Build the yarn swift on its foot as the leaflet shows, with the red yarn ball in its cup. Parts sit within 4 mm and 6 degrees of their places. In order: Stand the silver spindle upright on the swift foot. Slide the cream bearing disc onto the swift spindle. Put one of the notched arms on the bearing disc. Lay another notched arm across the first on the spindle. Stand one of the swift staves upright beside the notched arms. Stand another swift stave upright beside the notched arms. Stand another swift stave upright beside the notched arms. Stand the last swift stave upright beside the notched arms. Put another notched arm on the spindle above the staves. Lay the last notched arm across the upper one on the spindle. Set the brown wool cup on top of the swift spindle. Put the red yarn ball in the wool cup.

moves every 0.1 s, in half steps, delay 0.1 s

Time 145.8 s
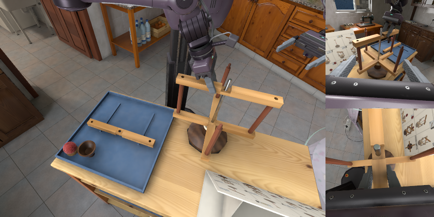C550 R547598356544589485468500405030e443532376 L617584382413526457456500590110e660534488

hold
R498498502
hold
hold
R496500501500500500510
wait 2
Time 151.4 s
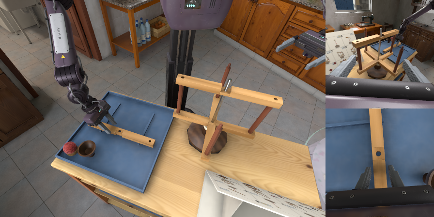C550 R445664355541590487468501405040e409547419 L616584382413526457456500590110e660534488

R499520504
R500510502
R500504502
hold
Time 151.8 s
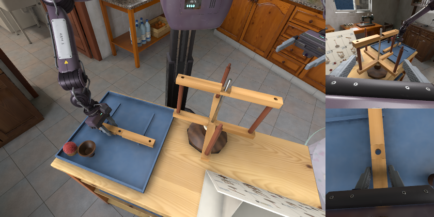C550 R445669355541590486468500405040e410549416 L616584382413526457456500590110e660534488

hold
R500500502500500500460
hold
hold
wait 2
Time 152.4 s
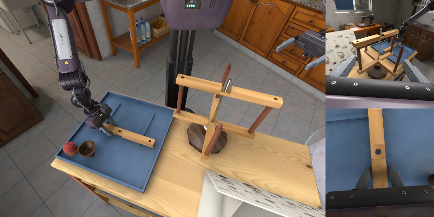C550 R445669355541590486468500405035e410549416 L616584382413526457456500590110e660534488

hold
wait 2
R498492502
R498484502
R502472500
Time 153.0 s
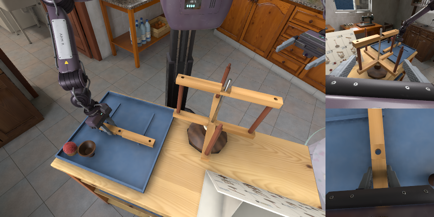C550 R445668356540590487468500405030e410549416 L616584382413526457456500590110e660534488

R504460501
R508444500500504500500
R516434499500510500500
R527424494500516498500
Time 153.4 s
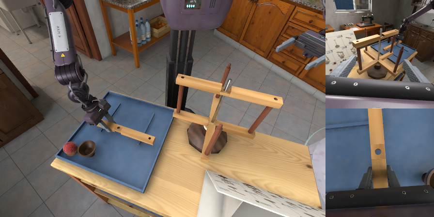C550 R446660355540591486467500406030e408545421 L616584382413526457456500590110e660534488

R537418492500520498500
R545412491500524498500
R553410489500528498500
R557410490498530500500
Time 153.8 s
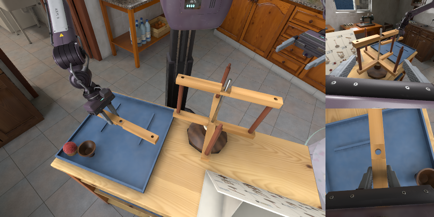C550 R453642353538590480452500412030e406541429 L616584382413526457456500590110e660534488

R559412490498530500500
R560414492500530498500
R562414493500530498500
R564416495500530498500
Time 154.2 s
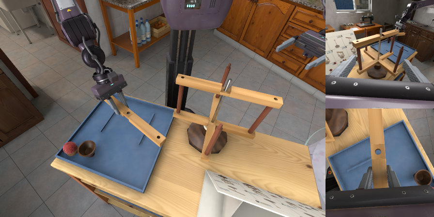C550 R466623351531590471433499426030e406539432 L616584382413526457456500590110e660534488

R566418495500530498500
R571420496500530498500
R573424497500530498500e523492416 Le502500500
R576428501498530500500
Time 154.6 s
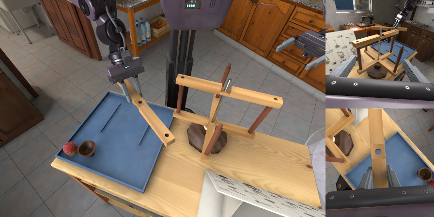C550 R481604350524590464417500444030e408540422 L616584382413526457456500590110e660534488

R578430502498530500500
R579440506500528498500e564452395
R577446507500526498500e572418412
R579448508500528498500e587394425
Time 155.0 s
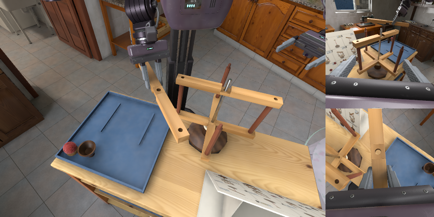C550 R499590350515590459407499464030e419533399 L616584382413526457456500590110e660534488

R584450513500528498500e606388437
R591456516498530500500e622386450
R594464519498530498500e636388474
R596472521498530498500e640398494
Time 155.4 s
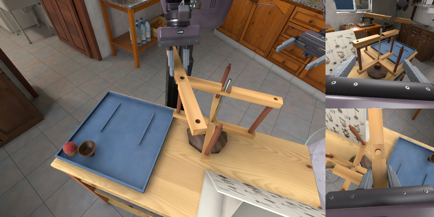C550 R518579352505590456401499486030e442508384 L616584382413526457456500590110e660534488

R595478523498528498500e643412511
R595488525500528498500e644426527
R594496528500530498500e645442540
R586506529498526498500e634462546
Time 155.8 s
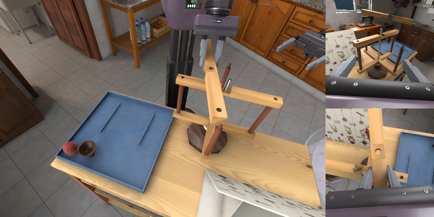C550 R540575356495589456400499510030e474488387 L617584382413526457456500590110e660534488

R573514526498522498500e615480544
R553522520498516498500e590498529
R533528514496512499500e565512509
R516530507e542518497
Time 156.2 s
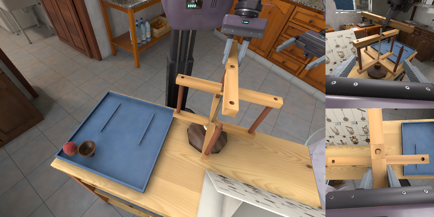C550 R557579362487589456404499528030e499482396 L617584382413525457456500590110e660534488

R505526503e527516494
R498520502498500500500
R496512503
R497504505
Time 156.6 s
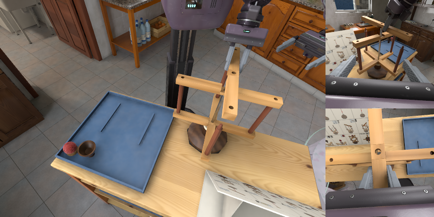C550 R559585362486588455405500530030e505485395 L616584382413526457456500590110e660534488

R497500505
hold
hold
hold
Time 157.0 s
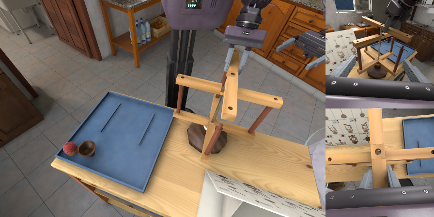C550 R559586362486588455405500530030e505486394 L617584382413526457456500590110e660534488

hold
hold
R495498503
hold
hold
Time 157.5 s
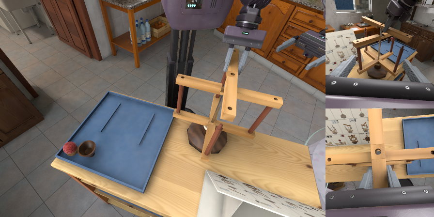C550 R559586362486588455405500530030e505486394 L617584382413526457456500590110e660534488

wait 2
R496500503
R496504503
R496506503
R496508503498500500500
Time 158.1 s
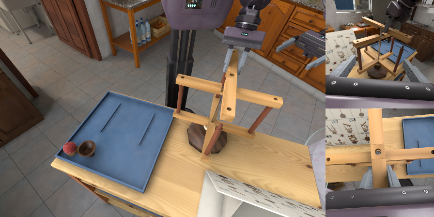C550 R559587362486588455405500530030e505486394 L617584382413526457456500590110e660534488

R496508503
R496508503
R496508503
R496510503
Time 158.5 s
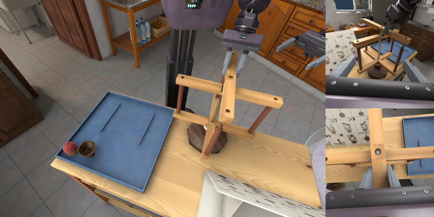C550 R559589362485588455405500530030e506487393 L617584382413526457456500590110e660534488

R496510503
R498506502
R498502502
hold
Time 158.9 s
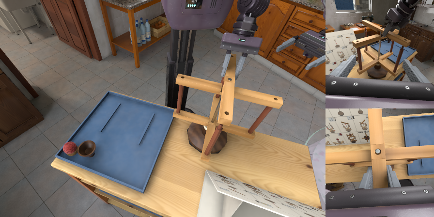C550 R559591363485588455405500530030e507488393 L617584382413526457456500590110e660534488

R496498503
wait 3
R496500503
R496502503
R498504502
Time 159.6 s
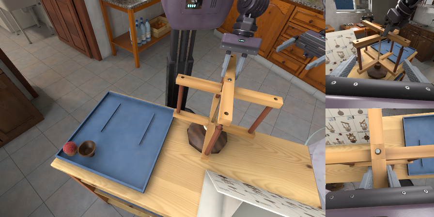C550 R559592363485588455405500530030e507488392 L617584382413526457456500590110e660534488

R498506502
R496508503
R496508503
R496508503
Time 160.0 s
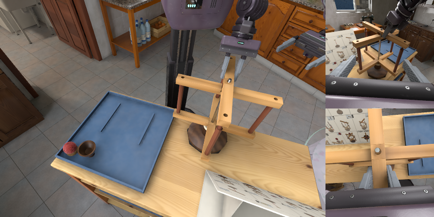C550 R559594363485588455405500531030e508489392 L617584382413526457456500590110e660534488

R498510502
R498510502
R496508503500500500500
R496508503504500499500
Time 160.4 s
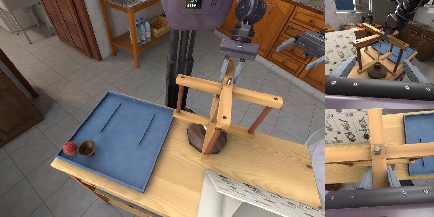C550 R559596363486588455405500530030e509491391 L617584382413526457456500590110e660534488

R496508501506502499500
R496508501505502497500
R498506500504500497500
R498504502
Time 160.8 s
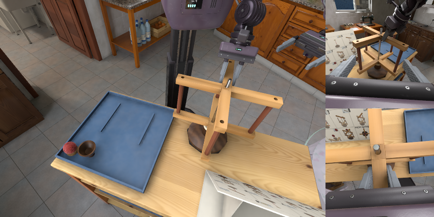C550 R559599362486590459405500531030e508492389 L617584382413526457456500590110e660534488

hold
hold
R496498503
hold
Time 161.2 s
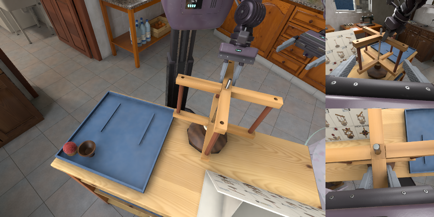C550 R559599363487590459405500531030e508492389 L617584382413526457456500590110e660534488

R496498501500500500500
hold
R498500502500500500510
hold
hold
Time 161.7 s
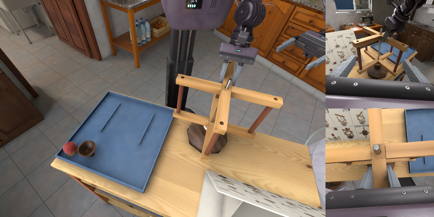C550 R559599362487590459405500531030e508493389 L617584382413526457456500590110e660534488

hold
R496498501
hold
hold
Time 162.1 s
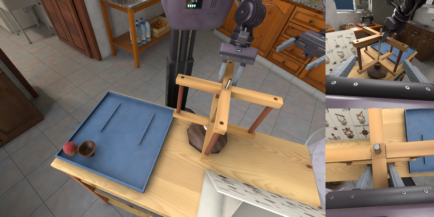C550 R559599362487590459405500531040e508493389 L617584382413526457456500590110e660534488

hold
R499492504500500500540
R499484506500500500540
R498472511500500500540
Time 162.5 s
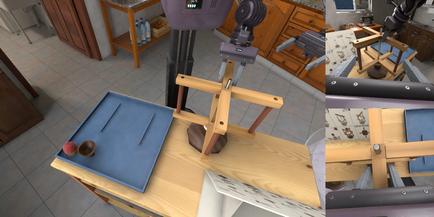C550 R559598363486590459405500531040e507492389 L617584382413526457456500590110e660534488

R496460511500500500540e490478518
R484446510500500500540
R468436504500500500531
R445438493
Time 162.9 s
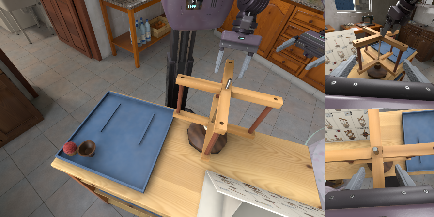C550 R557588364487590459405500531077e504487392 L617584382413525457456500590110e660534489

R423446483
R403462475e407476507
R388480470500500500500e399486506
R383502469500498500500e396500503
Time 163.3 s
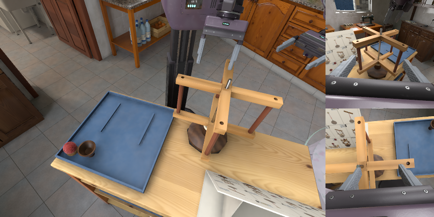C550 R539578360487590459405500531086e485481394 L617584382413526457456500590110e660534488

R383518469498496500500e398514503
R386532470498490500500e398524503
R388542470498484500500e392538502
R392550469498480498500e374572495
